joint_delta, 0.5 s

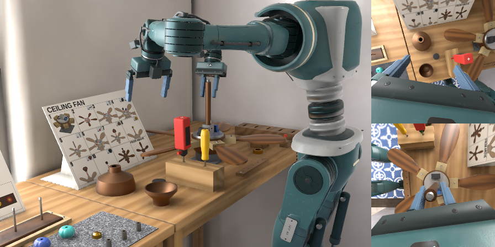R joints 84 40 -89 95 101 -72 -48, 473 -105 1042, -7 36 -93, 99 17 -1, 36. L joints 102 74 -100 119 87 -71 20, 446 297 1103, 31 -15 -94, -42 -91 0, 110. Torso joints 504. Base. Camera -469 1431 1358, 55 -80 -23, -83 -56 -1

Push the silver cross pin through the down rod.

R509577505528489455461500 L500500500500500500499501 B500500500
